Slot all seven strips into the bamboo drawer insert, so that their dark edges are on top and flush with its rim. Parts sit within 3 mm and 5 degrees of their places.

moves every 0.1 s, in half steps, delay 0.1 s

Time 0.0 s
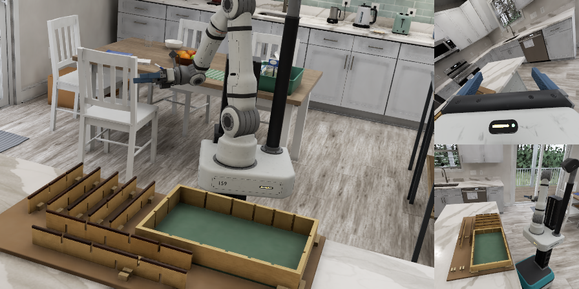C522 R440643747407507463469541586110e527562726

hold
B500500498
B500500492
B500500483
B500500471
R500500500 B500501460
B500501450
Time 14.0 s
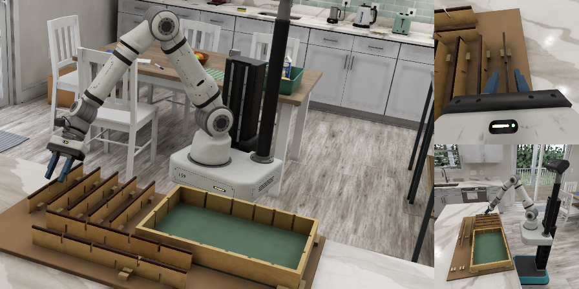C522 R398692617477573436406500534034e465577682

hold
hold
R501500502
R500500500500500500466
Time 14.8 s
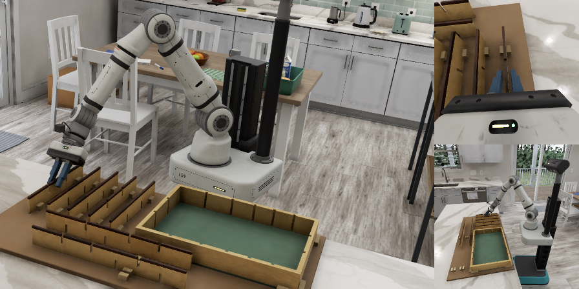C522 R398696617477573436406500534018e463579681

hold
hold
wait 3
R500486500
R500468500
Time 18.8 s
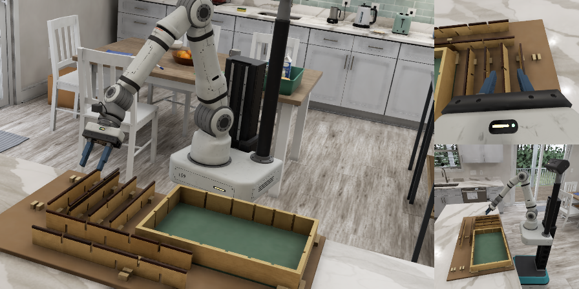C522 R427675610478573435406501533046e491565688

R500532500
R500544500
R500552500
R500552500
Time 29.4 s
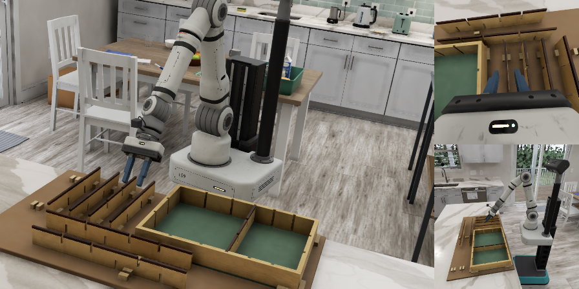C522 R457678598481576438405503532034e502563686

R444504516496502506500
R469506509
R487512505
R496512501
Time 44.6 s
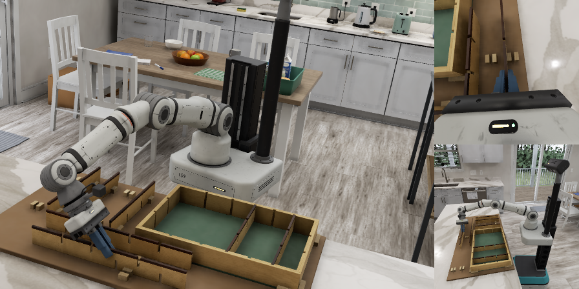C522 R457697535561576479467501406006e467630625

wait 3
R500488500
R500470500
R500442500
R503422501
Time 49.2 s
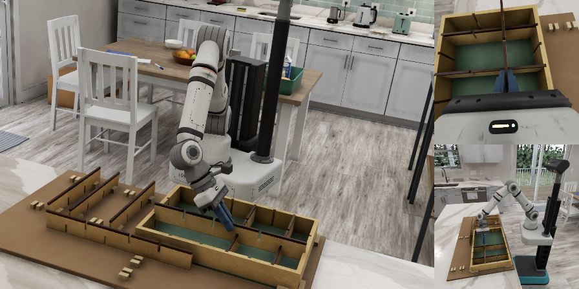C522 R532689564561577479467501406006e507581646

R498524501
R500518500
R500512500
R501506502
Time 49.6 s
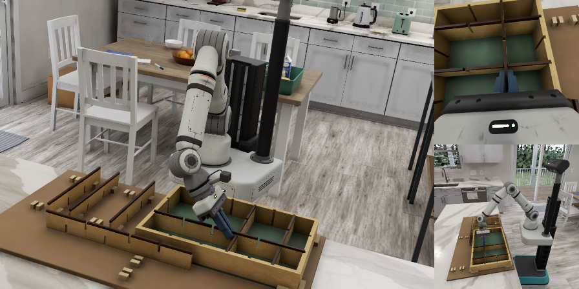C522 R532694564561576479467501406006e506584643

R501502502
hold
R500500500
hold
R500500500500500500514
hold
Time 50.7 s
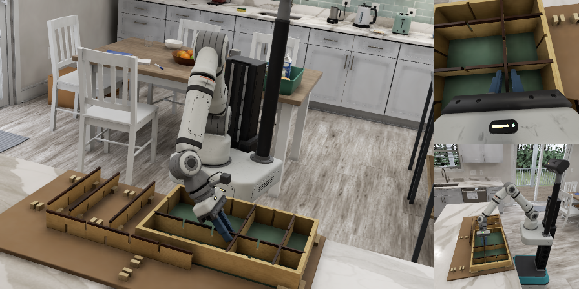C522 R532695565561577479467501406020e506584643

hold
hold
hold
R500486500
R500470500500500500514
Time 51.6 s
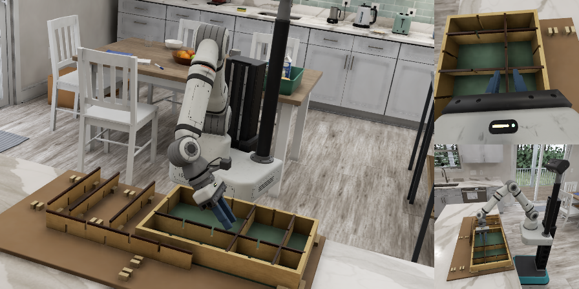C522 R531683565562576482472500404033e506580647

R466486500496462501500
R467492501496460501500
R469494503495460504500
R468496501496460506500
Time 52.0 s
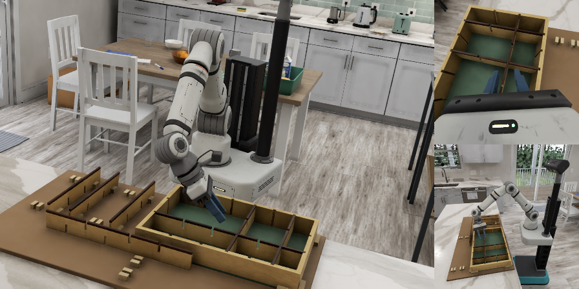C522 R524680565565576498500497400034e503583644

R468498501496462506500
R469498503496462506500
R469498503496462506500
R469498503496460506500
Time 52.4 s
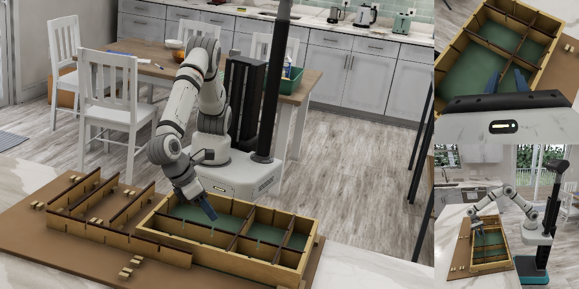C522 R518679565561579511524494403034e501588640

R468498501496460506500
R468500501494462506500
R469500503495462508500
R467500503496462508500
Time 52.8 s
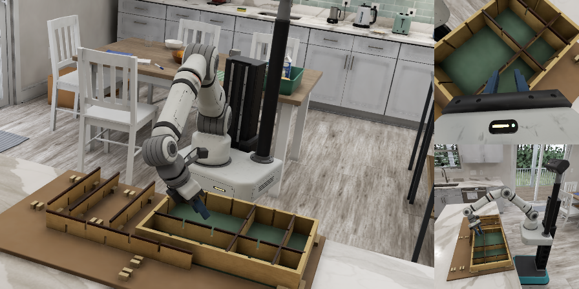C522 R511679566551582525553492416034e500593635

R467498501496462508500
R466500500496462508500
R467500501498460507500
R467500501498460507500
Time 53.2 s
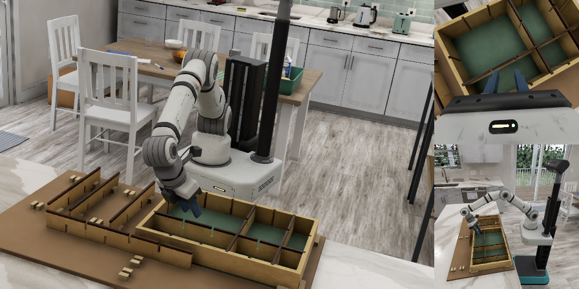C522 R504679566538586535575494434034e500596632

R466500500498462507500
R465498498498462507500
R463500498498462507500
R463500498500460506500
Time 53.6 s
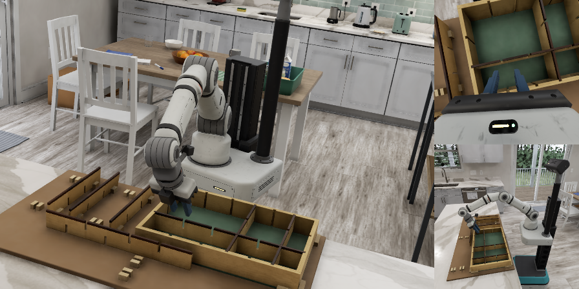C522 R498679566525587542589496454034e500600629

R466498500500460506500
R465498498500460506500
R463500498501462508500
R463500496503462508500
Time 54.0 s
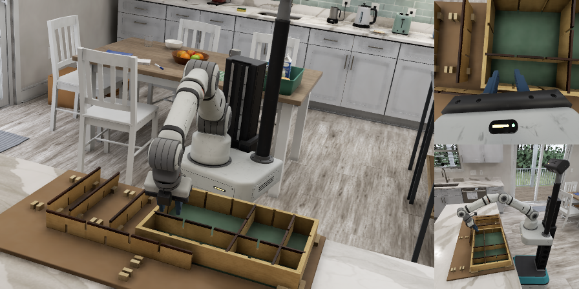C522 R490679565509588547598500482034e501603627

R464498496502462506500
R464498496502460506500
R463498496504460505500
R463500496505462507500
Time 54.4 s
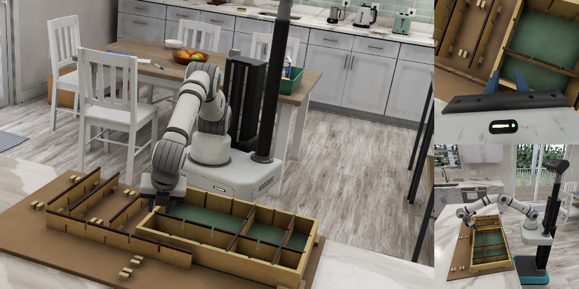C522 R481679564489587548599505513034e502604626

R464500494505462507500
R464498494506460504500
R464498494506460504500
R464500494506462504500
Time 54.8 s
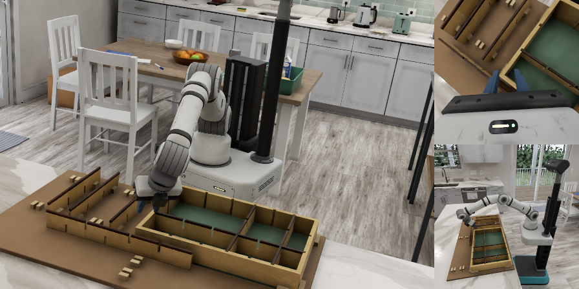C522 R474679563473585546591507541034e503604626

R466498493506462504500
R466496493508462504500
R466498493508462505500
R465500491508462505500
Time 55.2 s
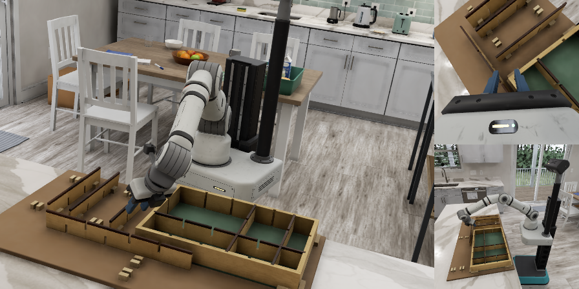C522 R466679562459582541576506564034e504603626

R465500491508460504500
R466500493507460502500
R466500493507462502500
R467500491508464504500
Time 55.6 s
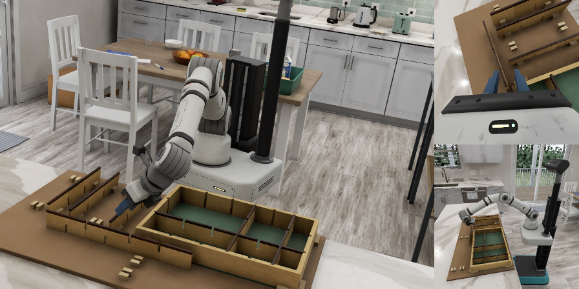C522 R459679560447579531555504583034e504600628

R471502491507466502500
R478506493504472501500
R486508497503482501500
R493512498
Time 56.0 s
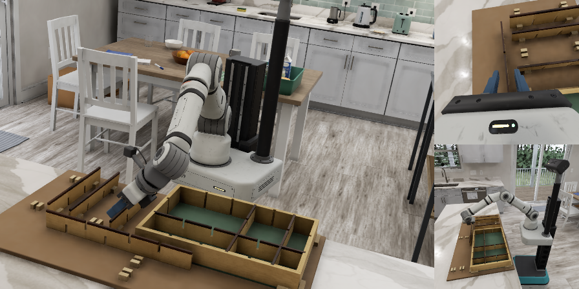C522 R453680558440577522536500593034e503598630

R497512499500498500500
R500508500
R501504502
hold
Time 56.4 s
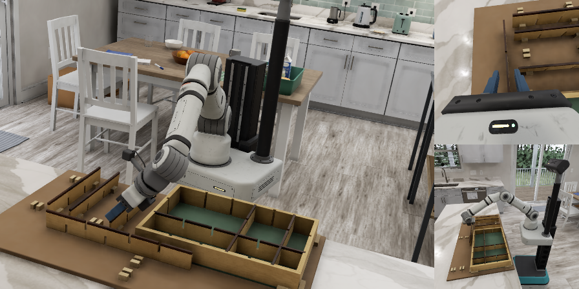C522 R453682558440577521534500594034e503598630

hold
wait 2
R500512500
R500528500
R500552500
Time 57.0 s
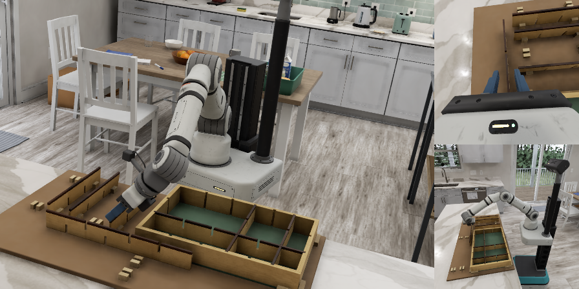C522 R453683558440577521534500594034e503598630

R500566500
R500560500
R500540500
R501518502
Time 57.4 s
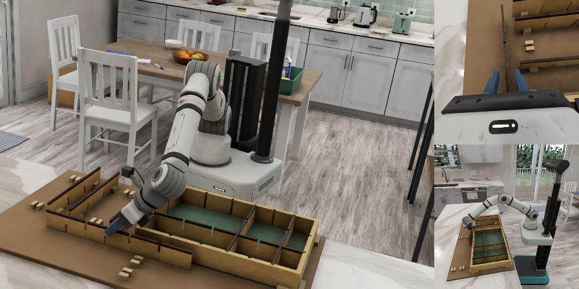C522 R453693558440577522534500594034e502603626

hold
R500500500
R500500500500500500466
hold
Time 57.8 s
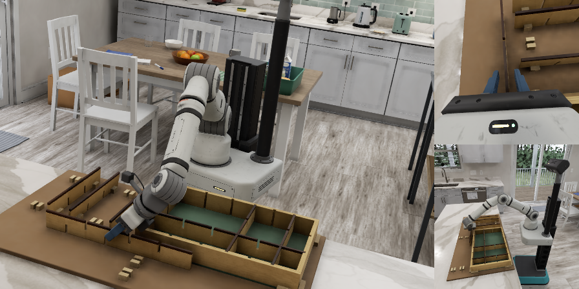C522 R453697558440577521534500594034e502604626

hold
R500498500
hold
hold
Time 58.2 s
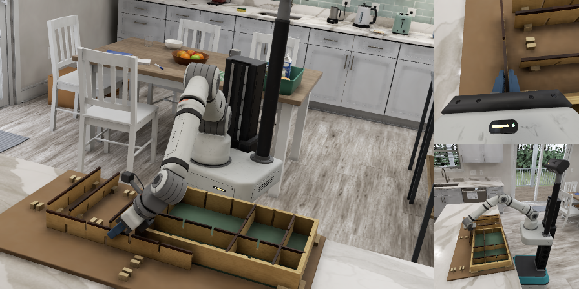C522 R453697558440577522534500594006e502604626

hold
hold
R500486500
R500470500
R501442502
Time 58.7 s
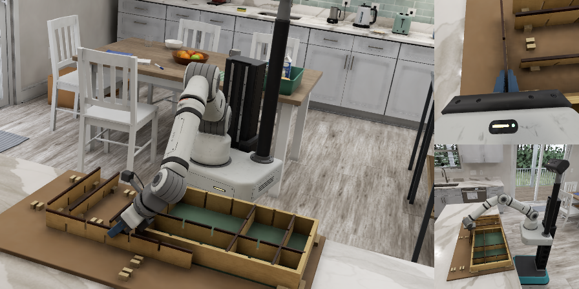C522 R453696558440577522534500594006e502604626

R503420503500502500500
R511414507500510500500
R521426512500522500500
R530452517500530500500
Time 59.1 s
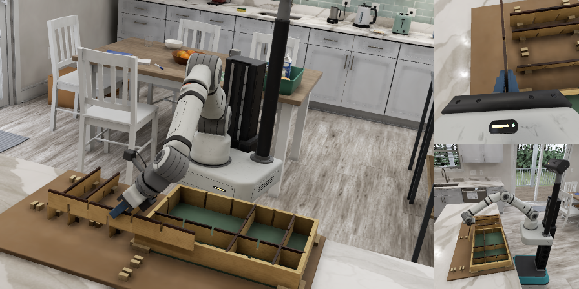C522 R454680559441577524538500592006e503598630

R535476519499536498500
R537490521497538499500
R539494520497538499500
R539496520497538499500
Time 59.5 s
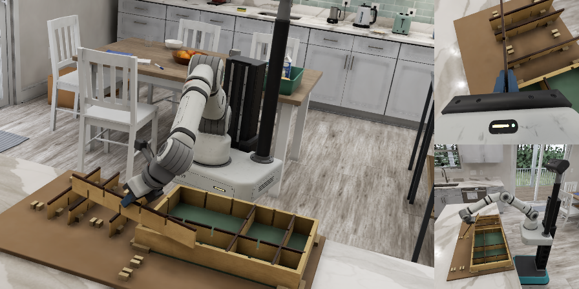C522 R461675563449578537560501580006e504599629

R537496521497538497500
R537496519497538497500
R537496519497538499500
R538498518497538499500
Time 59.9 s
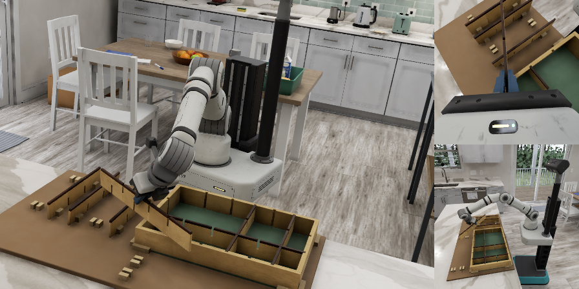C522 R469674567462579548580502560006e504601628

R538498518497538499500
R538498518497540499500
R538498516499540498500
R538498516499538496500
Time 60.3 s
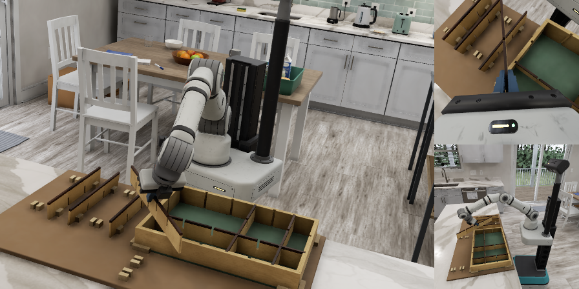C522 R478674570477580555593502535006e504601627

R540498516499538496500
R540498516499538498500
R539498514499538498500
R539498514499538498500
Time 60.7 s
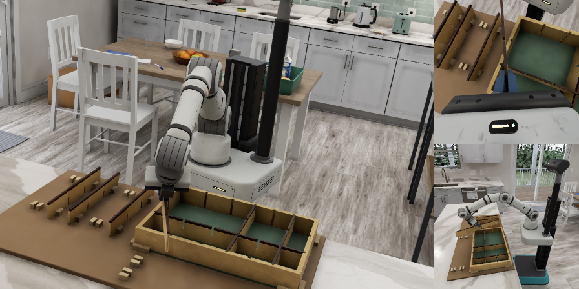C522 R485674573492581558599501512006e503601628

R540498516499538498500
R539498514501538497500
R538500512501538497500
R538498512501538497500
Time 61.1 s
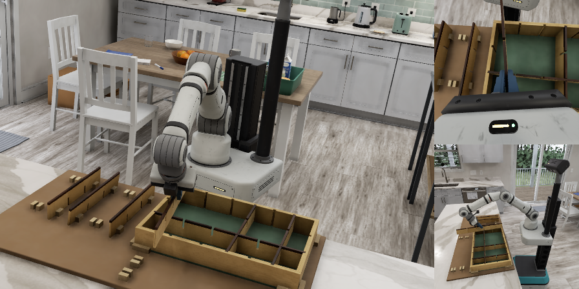C522 R493674576509581558599500484006e503598630

R538498512501538497500
R538498512501538497500
R538498510501538497500
R539498509501538497500
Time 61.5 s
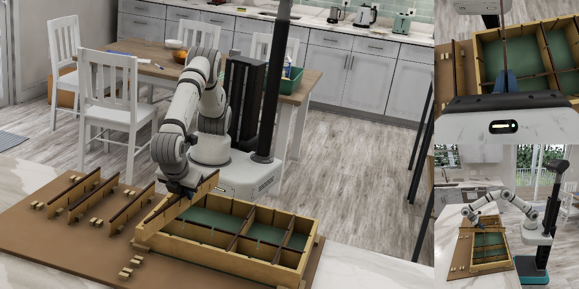C522 R501674578526580554591499458006e502594633

R539498509501538497500
R537500508501538497500
R537498508501538497500
R537498508501538497500
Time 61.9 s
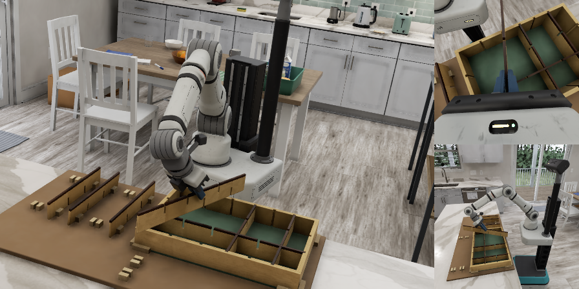C522 R509674580541579545576498435006e502590638

R536498506503538497500
R534500507504538499500
R534500507502538499500
R536498506501538497500
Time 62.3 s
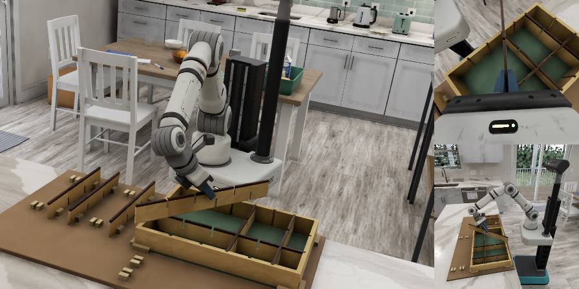C522 R517674581555577532552499414006e502585643

R534498507501538497500
R534498505501538497500
R534500507502538499500
R534500507502538499500
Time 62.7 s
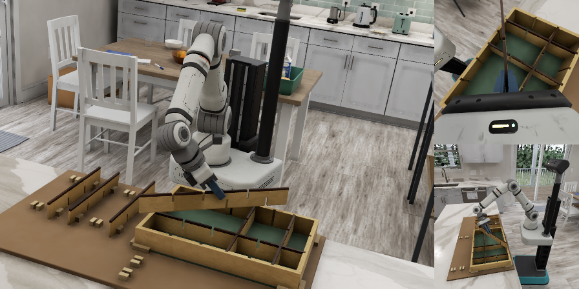C522 R525674583563576516526499403006e504579650

R534500507502538499500
R532500507500538500500
R532500507500536500500
R532500507500536500500
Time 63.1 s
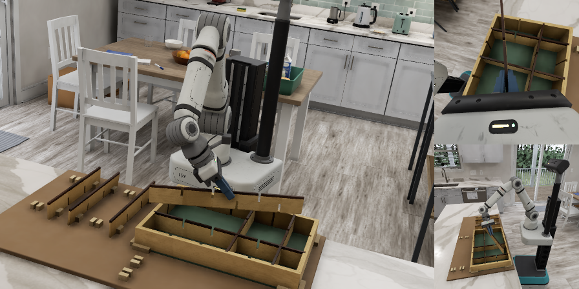C522 R532674584565576499499500400006e507574658

R531504508500538500500
R528506507500534500500
R524506506500528500500
R514512503500518500500
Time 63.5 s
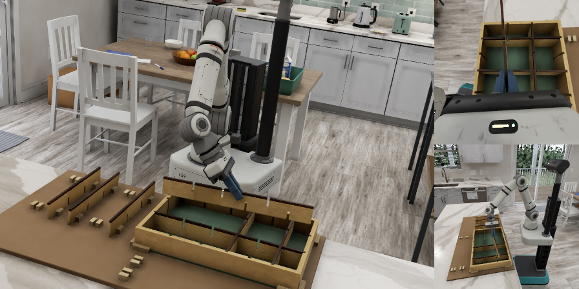C522 R538675585563576483473501404006e510569665

R508516504500510500500
R503516501
R502512499
R500508500
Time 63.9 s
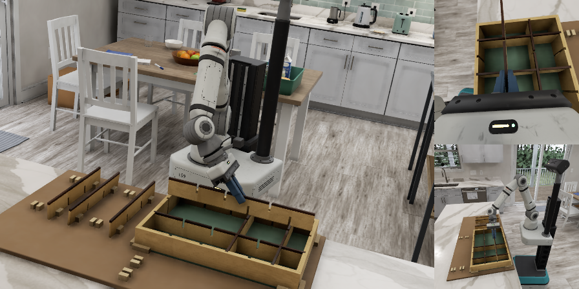C522 R539678586561576479467501406006e511569666

R500504500
hold
R500500500
hold
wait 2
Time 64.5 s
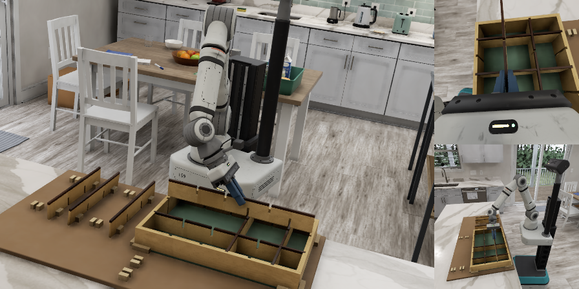C522 R540679586561576479467501406006e511569665

R498502501
R498506501
R500510500
R500512500
R500514500
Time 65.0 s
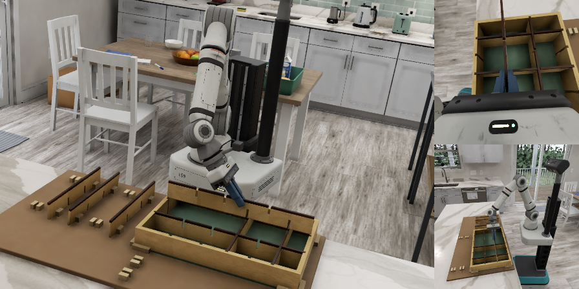C522 R539681586561576479467501406006e511569664

R500516500
R500520500
R500524500
R500528500
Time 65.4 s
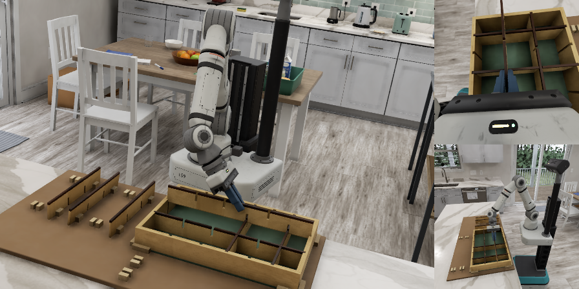C522 R539684586561576479467501406006e511571662

R500532500
R498532501
R499530503
R501524502
